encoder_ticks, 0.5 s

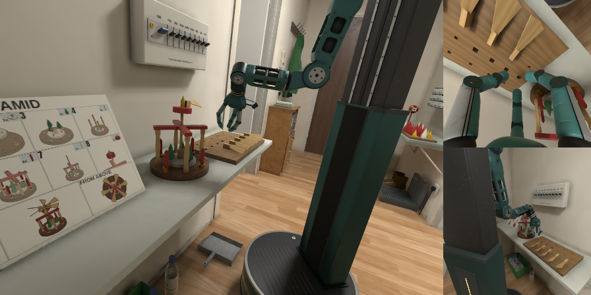R joints 20 3 90 -42 -90 -76, 386 -197 895, 19 -12 -98, 52 86 0, 35, tips 0 -26 152, 22 13 152, -22 13 153. Torso joints 842. Base. Camera 605 722 1112, -20 -92 -32, -98 18 9
2275,2087,3076,1572,1019,1185,35,0,-26,152,22,13,152,-22,13,153,842,0,0,2048

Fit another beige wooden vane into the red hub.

2292,2107,2878,1563,1124,1360,35,0,-26,152,22,13,152,-23,13,152,842,0,0,2048
